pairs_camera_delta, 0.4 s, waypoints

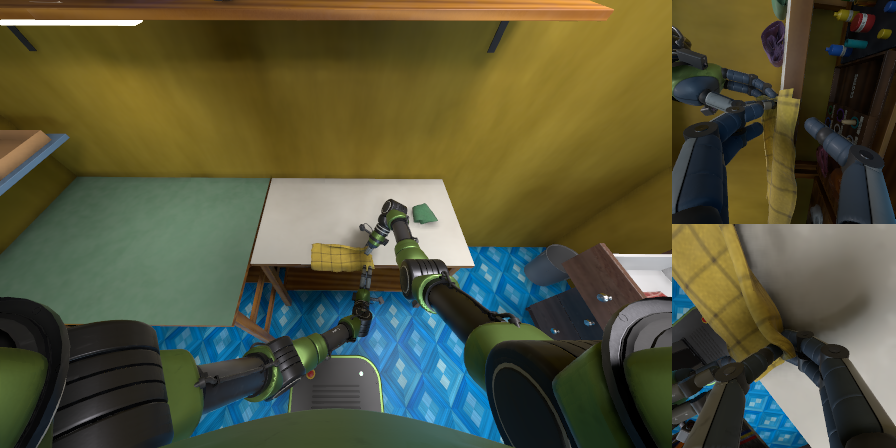R 143 115 1002, -20 52 83, 48 -68 55, 0, tips 0 -7 146, 12 5 148, -12 5 147. L 131 208 971, 20 -79 58, 0 59 81, 45, tips 0 32 145, 12 -30 146, -12 -30 146. Base. Head 0 54. Camera 907, 0 -58 -81

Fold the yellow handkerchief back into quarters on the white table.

R: position x=+0 y=+0 z=+0 thumb thumb_x=+0 thumb_y=+13 thumb_z=-6 index index_x=+0 index_y=-11 index_z=-5 middle middle_x=+0 middle_y=-9 middle_z=-3 | L: position x=+3 y=-12 z=+8 rotation rx=+0.9 ry=-1.6 rz=-2.2 grip=+1 thumb thumb_x=+0 thumb_y=+0 thumb_z=+0 index index_x=+0 index_y=+0 index_z=+0 middle middle_x=+0 middle_y=+0 middle_z=+0 | base forward=+0 left=+0 turn_left=+0.0
